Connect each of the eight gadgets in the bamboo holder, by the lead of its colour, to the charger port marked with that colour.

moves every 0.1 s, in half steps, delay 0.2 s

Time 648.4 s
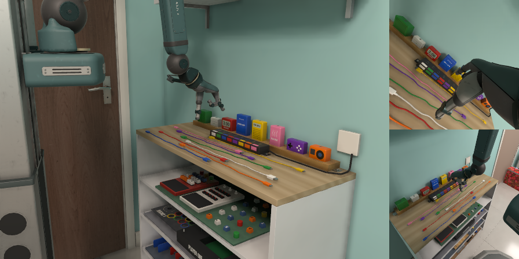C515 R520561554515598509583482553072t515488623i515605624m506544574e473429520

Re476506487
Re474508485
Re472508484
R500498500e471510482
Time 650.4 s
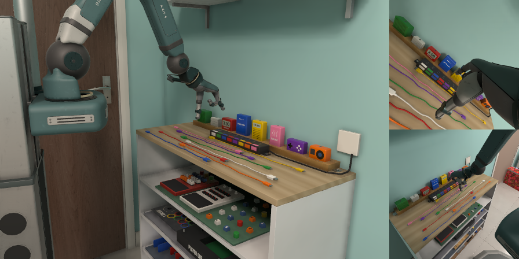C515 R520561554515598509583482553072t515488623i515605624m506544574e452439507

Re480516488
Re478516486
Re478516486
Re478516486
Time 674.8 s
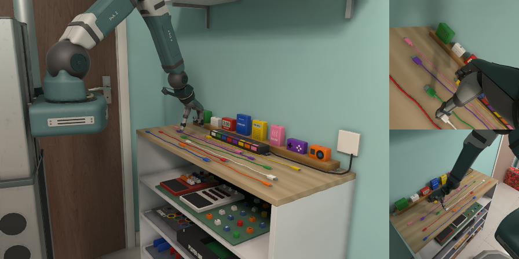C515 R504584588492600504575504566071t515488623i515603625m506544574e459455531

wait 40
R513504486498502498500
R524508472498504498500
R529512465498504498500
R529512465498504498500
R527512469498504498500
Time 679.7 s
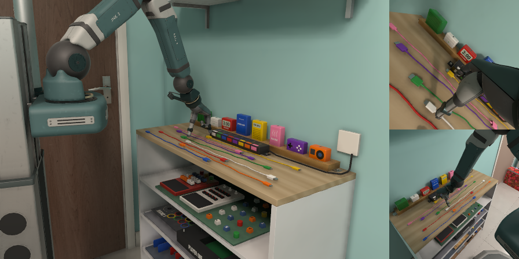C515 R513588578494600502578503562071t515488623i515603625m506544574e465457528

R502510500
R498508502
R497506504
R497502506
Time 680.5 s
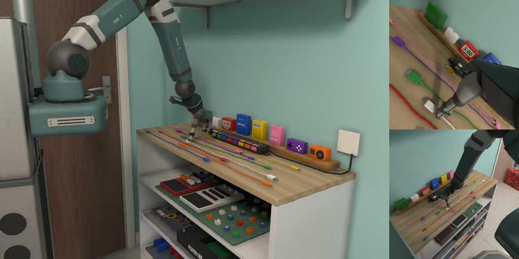C515 R513591579494600502578503562071t515488623i515603625m506544574e466460530

R491500513500498502500i500501500
R491500515
R491500515500496500500
R489500516
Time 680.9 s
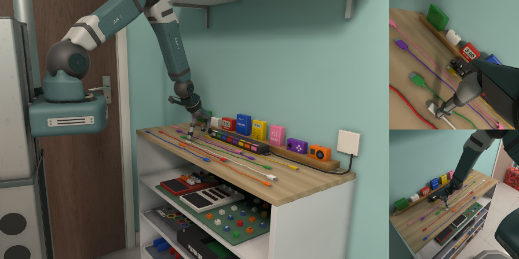C515 R511591581493600502578504563072t515488623i515606624m506544574e465460531

R489500516500496500500
R489500516500496500500
R491498515
R494494509500498500500i500499500
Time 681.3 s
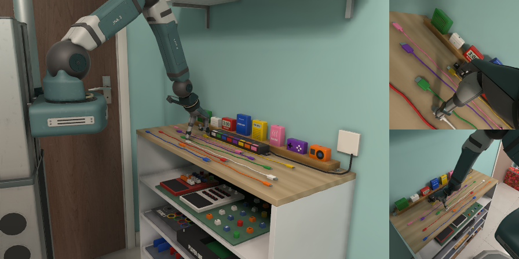C515 R509591585494600502576503565072t515488623i515606624m506544574e464460533

R495488503
R494482499
R494476501i500501500
R493472505
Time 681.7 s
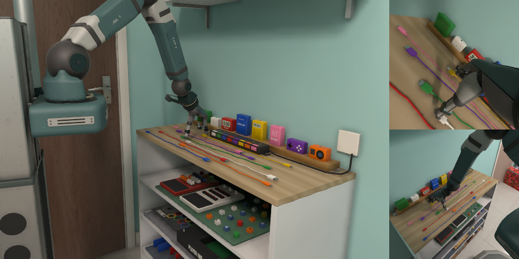C515 R508590586493600502575503566072t515488623i515605624m506544574e462458532

R491474504502500500500
R493484503
hold
hold
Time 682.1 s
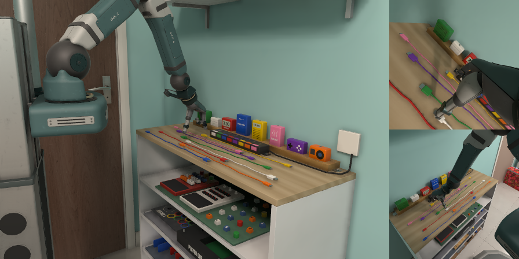C515 R506584587493600503575503566072t515488623i515606624m506544574e460455531

hold
hold
R500454500498498500500t500511502i500489502
R500416500496494499500i500488502
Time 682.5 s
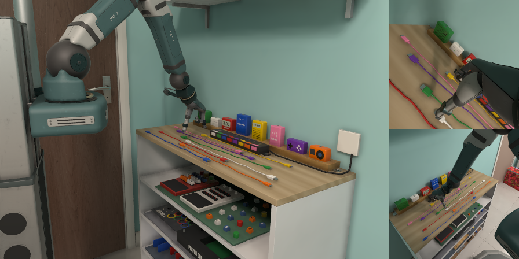C515 R506584587493600503575503566072t515488623i515606624m506544574e460455531

R496422499488484498500t500513501i500488501
R494452501482474497500t500509497i500489493
R497474506478470496500t500509493i500489489
R495484503478468496500t500510487i501488483
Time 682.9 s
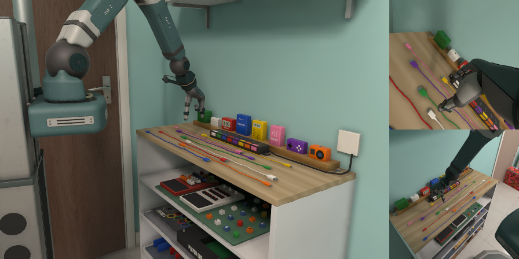C515 R506570587495600495568507573050t516502625i515590625m506544574e453447525

R493486503481468494500t500511484i501490487
R493490503480468496500t501512488i501490493
R495492503480468496500t501513493i501490498
R496494501482468497500i501490500
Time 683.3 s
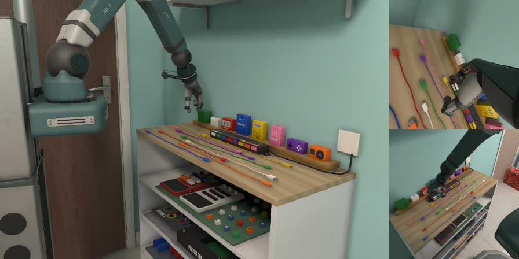C515 R505567587502598479549517586029t516515609i516575608m506544574e452446525

R494496501482468497500t501510499i501495500
R494496501482468497500t500502500i500499500
R493498503482466498500t500502498i501494497m500500498
R493498503484466499500t500499500i500498500m500499500
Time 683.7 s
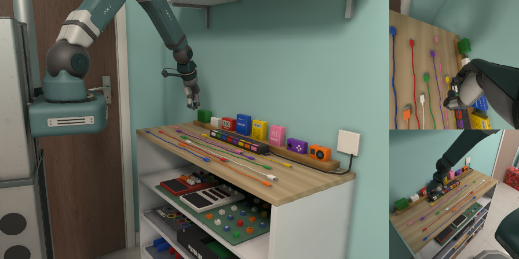C515 R504565586511594468528528592014t517527607i517567608m506544574e452447527

R493498503484466499500t500502500m500500501
R496498501484466499500t501504499i501496499m500500501
R496498501486466499500t501514495i502487494m500500497
R495498503486466499500t500503499i500497499m500500499
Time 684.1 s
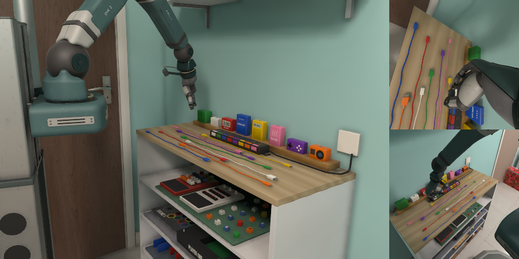C515 R503565587521589461504539592011t517528606i518564607m506543574e452448529

R495500503485466501500t500498502i499505502m500500501
R497500504485466501500
R499500504485466501500
R499500504487466502500
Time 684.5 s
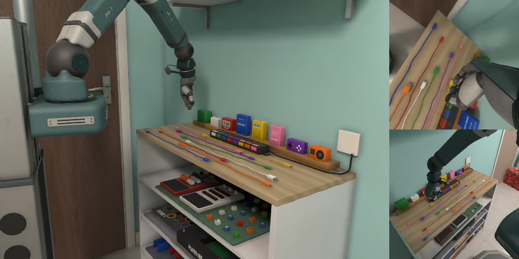C515 R503565587532585458481549585008t517531606i518563607m506543574e452450531

R499502504487466502500t500499500
R499502504487466504500
R499502504487464504500
R501502504487464504500
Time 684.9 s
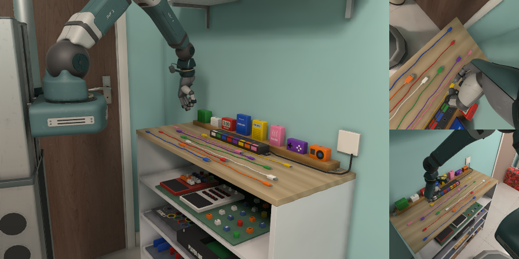C515 R503565588541582460460556572010t517529606i518565607m506543574e453453534

R503502507489466504500
R503504507489466506500
R503502507489464506500
R503502507489464506500
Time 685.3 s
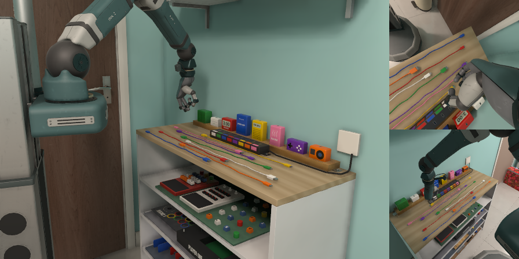C515 R504565590549580465441560554010t517529606i518565607m506543574e454456536

R503504505490466508500
R505504505490466508500
R507504507490466508500
R506504509492466511500
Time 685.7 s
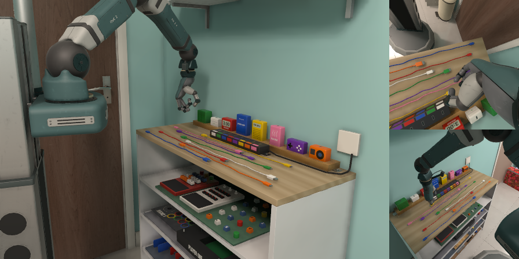C515 R505566591553580472426559531010t517529606i518565607m506543574e456460539

R507506507492464511500
R507506507492464511500
R508506510492466511500
R508506510493466513500
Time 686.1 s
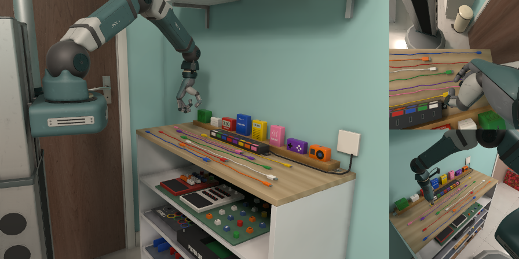C515 R506567594553583481416555506010t517529606i518565607m506543574e458465542

R510506510493466513500
R510506510493468513500
R508508510493468515500
R508508510495466515500
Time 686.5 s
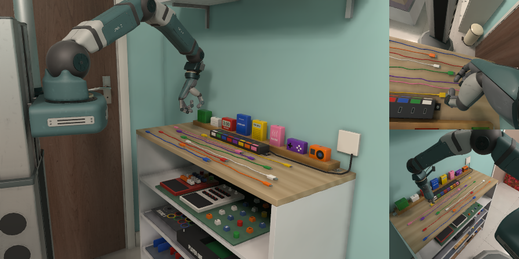C515 R508569596548587489413546482010t517529606i518565607m506543574e461472546

R510510510497466516500
R510512510497468518500
R508514510497468518500
R508518510497468518500
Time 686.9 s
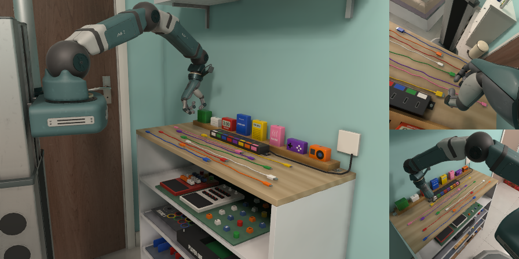C515 R510571598539592497415534459010t517529606i518565607m506543574e464480549

R510524510498468520500
R510534510498470518500
R505556507500482512500
R501568504499492506500
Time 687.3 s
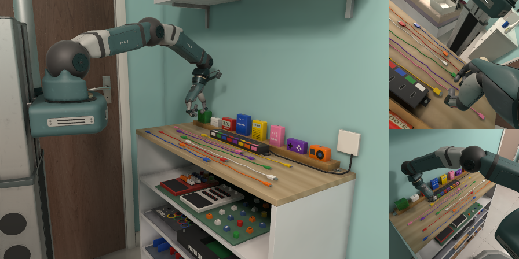C515 R512576601525597503424522439010t517529606i518565607m506543574e467494551

R500546502
hold
R498500500
hold
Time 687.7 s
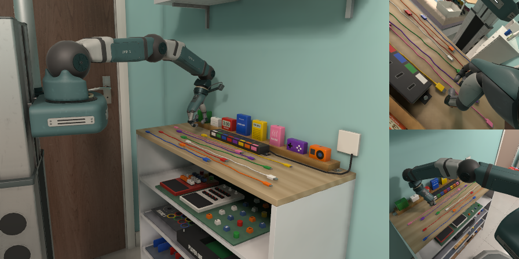C515 R512586601522597503425519436010t517529606i518565607m506543574e468503553

hold
hold
R512516492500502500500
R521534486498504502500
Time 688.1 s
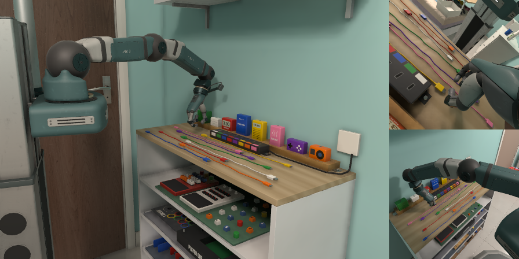C515 R511586601522597503425519436010t517529606i518565607m506543574e468503553

R522542484497504504500
R516536489
R507526495
R502518498
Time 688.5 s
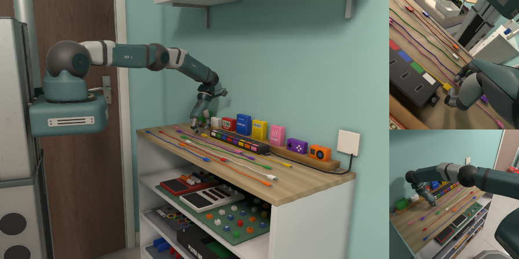C515 R516593598521598501424517438010t517529606i518565607m506543574e470514551

R500514500
R500512500
hold
hold
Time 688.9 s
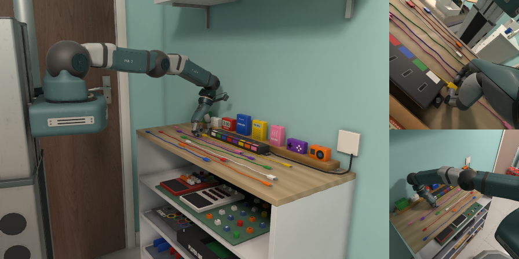C515 R516596598521598501424517438010t517529606i518565607m506543574e470518551

Rt500505500i500497501
hold
Ri500496501
Rt501500500i500496501
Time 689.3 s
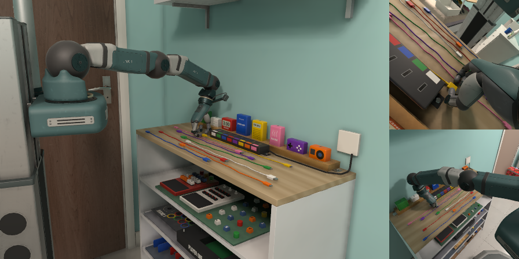C515 R516596598521598501424517438006t517532607i518563607m506543574e470518551

Rt500497500i500496501
Ri500500501
Rt500502499i501498499m500500499
Rt500506498i501495498m500500497
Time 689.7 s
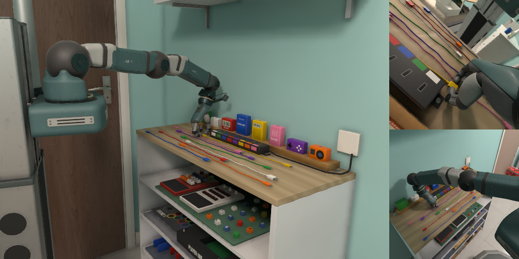C515 R516597598521598501424517438006t518531606i518560608m506543574e470518551

Rt501508497i501493497
Rt500501500i500499500m500500501
Rt500504499i500496499m500500501
Rt500505498m500500498
Rt500504499
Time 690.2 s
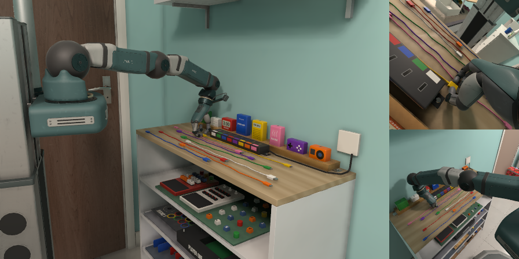C515 R516597598521598502424517438004t518533606i518560607m506543573e470518551

Rm500500497
Rt501505498i501495498m500500497
hold
Rt500506497i501494497m500500497
hold
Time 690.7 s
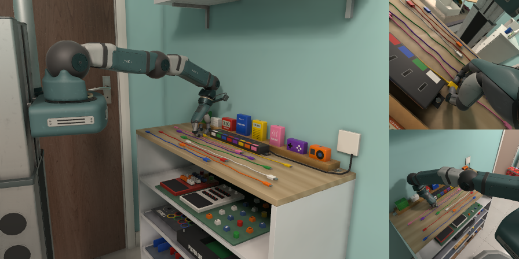C515 R516596598521598502424517438004t518533606i518560608m506543569e470518551

R500496500t500507497i501493497m500500497
R500488500
R500482500
R500482500t501508496m500501498
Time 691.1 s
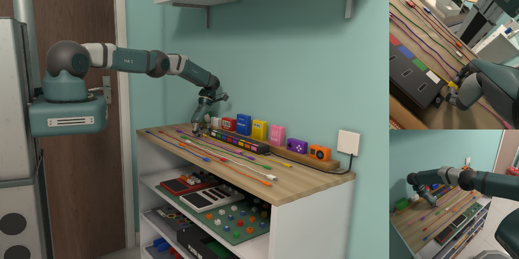C515 R516596598521598502424517438004t518533607i518560608m506543566e470516551

R500488500
R500496500
hold
hold
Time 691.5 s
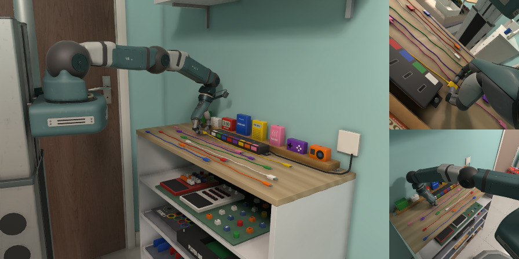C515 R516593598521598502424517438004t518533606i518560608m506544564e470513551

hold
R500456500
R500410498500502500500
R500392492501508496500
R502404482500514492500
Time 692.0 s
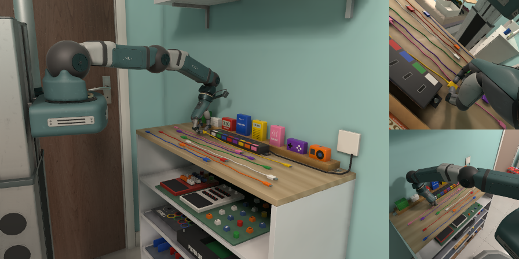C515 R516587599521598502424518438004t518533606i518560608m506544564e470505551

R503430474500522488500
R505456466501530484500
R503476462502532482500
R503486464503532482500
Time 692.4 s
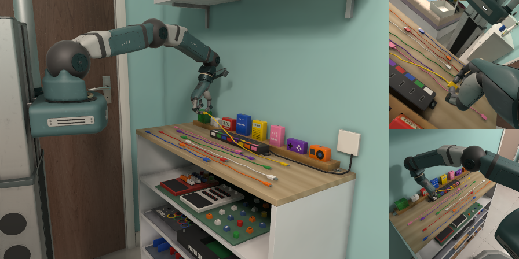C515 R516569594528596499418524448004t518533606i518560608m506544564e469484546

R503492464503532484500
R503494464503534484500
R505496464503534484500
R505498466503534484500
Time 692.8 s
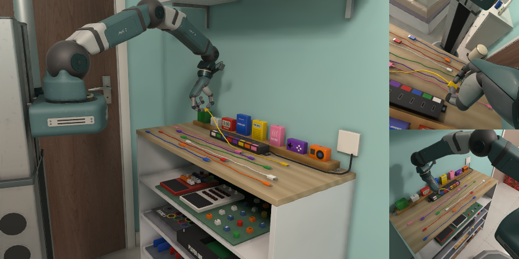C515 R518566586540591493412536470004t518533606i518560608m506544564e467471540

R505498466505534487500
R505498464505534487500
R505498464505534487500
R503498466505534487500
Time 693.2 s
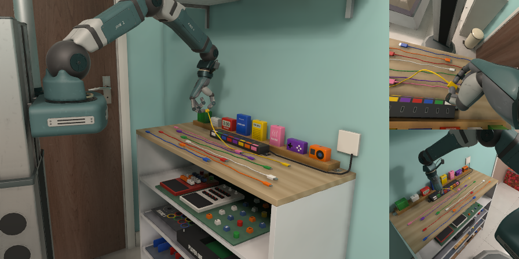C515 R519565578547587484412547494004t518533606i518560608m506544564e465464535

R505498466504534489500
R505498466506534489500
R507498467506534489500
R509498467506534489500
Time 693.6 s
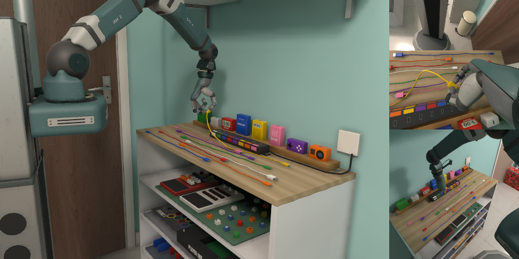C515 R520565571550583475418554518004t518533606i518560608m506544564e464458530

R510498469506534489500
R510500471508534489500
R510500471508536489500
R512502472508536491500
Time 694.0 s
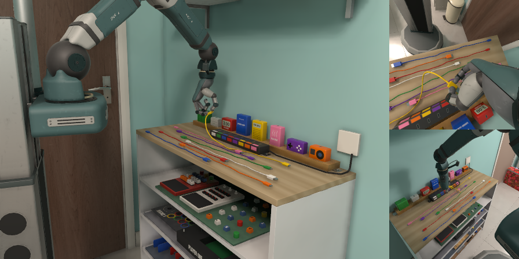C515 R522565563549580466431559541004t518533606i518560608m506544564e463453525

R514502472508534491500
R515502474508534491500
R517502475508534491500
R517502475510534492500
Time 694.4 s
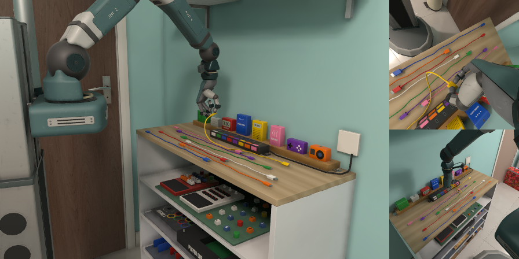C515 R524565557545579459448561561004t518533606i518560608m506544564e463451521

R519504475510534492500
R521504476510536492500
R523504478510536492500
R523504478510534492500
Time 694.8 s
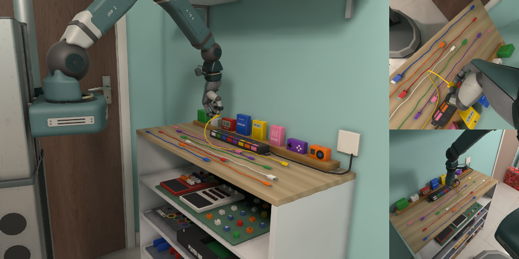C515 R528566552538580453470558576004t518533606i518560608m506544564e464450517

R524506480511534494500
R527506479511534494500
R528506481512534492500
R528508481512534492500
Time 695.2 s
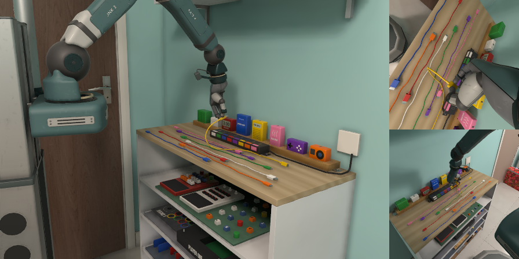C515 R533567547529582451494553585004t518533606i518560608m506544564e466450514

R530508481514534492500
R532508482514534492500
R532508482513534494500
R532508484513532494500
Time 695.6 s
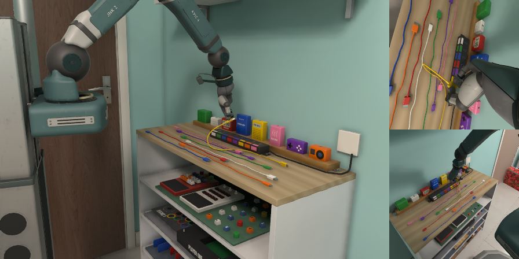C515 R539569543521585452519544588004t518533606i518560608m506544564e469451512

R534510482514532492500
R534510482516532493500
R532510482516534493500
R532510482516532493500
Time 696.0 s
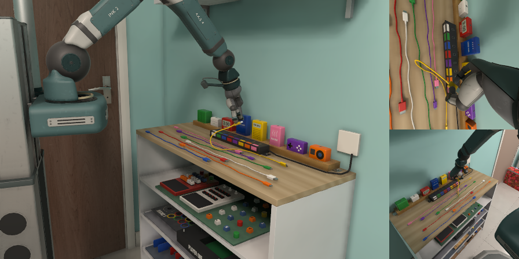C515 R546571540513589457542534584004t518533606i518560608m506544564e472453510

R534508482516532493500
R534508482518532493500
R534510482518532493500
R534510482518532493500
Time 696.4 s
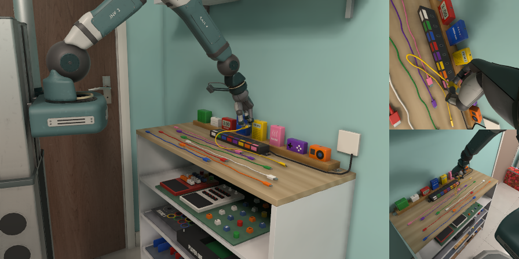C515 R553573537508594466563521574004t518533606i518560608m506544564e475455508

R534510482518530493500
R532510480520530494500
R532510482520530492500
R532508484520528492500
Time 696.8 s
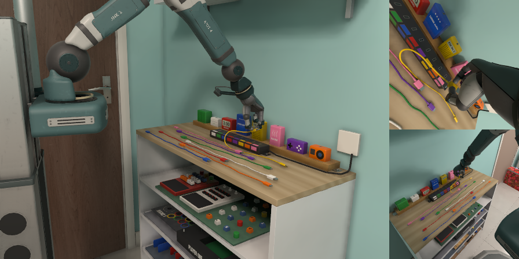C515 R560575533505597477580509559004t518533606i518560608m506544564e478458505

R519506487513518496500
R507502495504506499500t500507497i502492496m500501499
hold
hold
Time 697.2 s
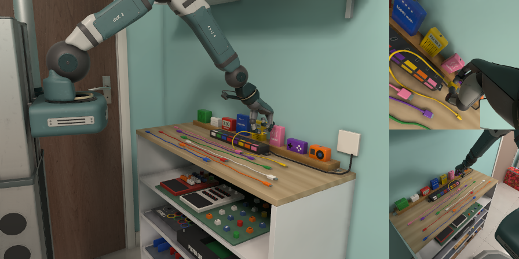C515 R565577531506599488589500545004t518533606i518560608m506544564e480459504

hold
hold
hold
hold
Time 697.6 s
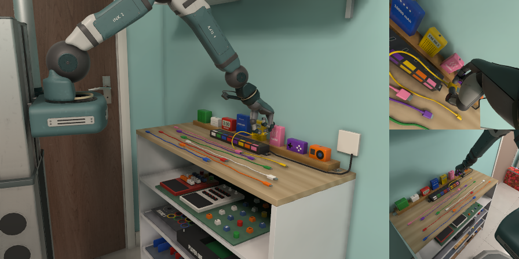C515 R565577531507599487589500546005t517533607i519559608m506545563e480459504

hold
hold
hold
hold
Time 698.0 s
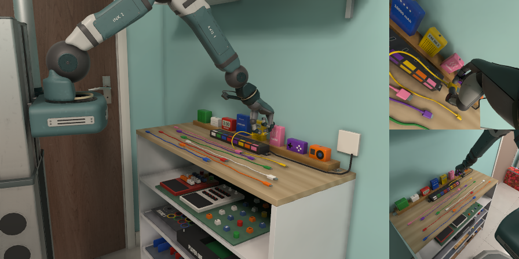C515 R565577531507599487589500546005t517533607i519559608m506545563e480459504

hold
hold
hold
hold
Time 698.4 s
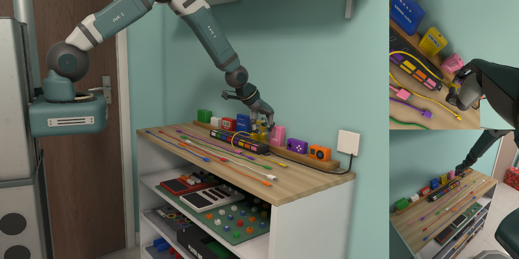C515 R565577531507599487589500546005t517533607i519559608m506545563e480459504

hold
hold
hold
hold
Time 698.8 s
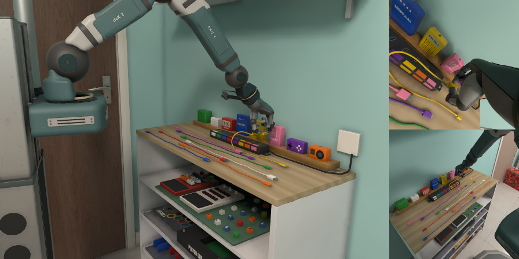C515 R565577531507599487589500546005t517533607i519559608m506545563e480459504

hold
hold
hold
hold
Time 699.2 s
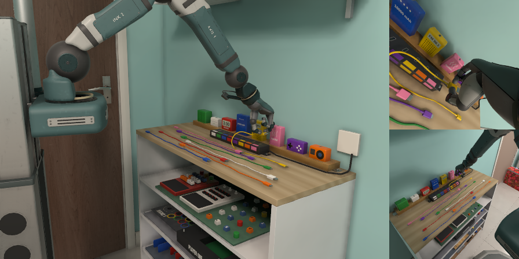C515 R565577531507599487589500546005t517533607i519559608m506545563e480459504

hold
hold
R502528498
R504554499t501508496i500493496
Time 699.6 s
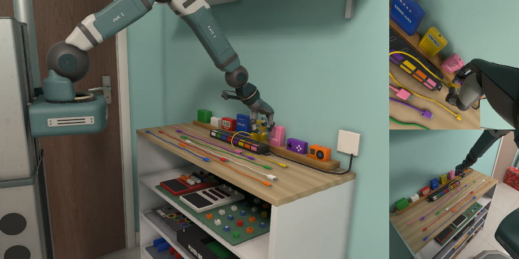C515 R565577531507599487589500546005t517533607i519559608m506545563e480459504

R504556499
R502542500
R500528500
R500518500
